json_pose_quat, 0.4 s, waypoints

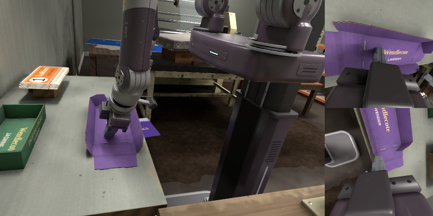R 352 -147 80, 31 32 -90, 95 -11 29, 0. L 442 83 17, 20 -40 -89, -1 -91 41, 0. Base. Camera 472 639 357, -28 -87 -41, -96 26 11
{"right": {"position": [0.352, -0.147, 0.080], "rotation": [0.009, -0.709, -0.667, -0.229], "gripper": 0.000}, "left": {"position": [0.442, 0.083, 0.017], "rotation": [0.208, 0.973, 0.015, 0.100], "gripper": 0.000}, "base": [0.000, 0.000, 0.000]}

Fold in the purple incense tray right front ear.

{"right": {"position": [0.331, -0.163, 0.037], "rotation": [0.021, -0.711, -0.659, -0.244]}, "left": {"position": [0.443, 0.082, 0.012], "rotation": [0.206, 0.973, 0.016, 0.100]}}
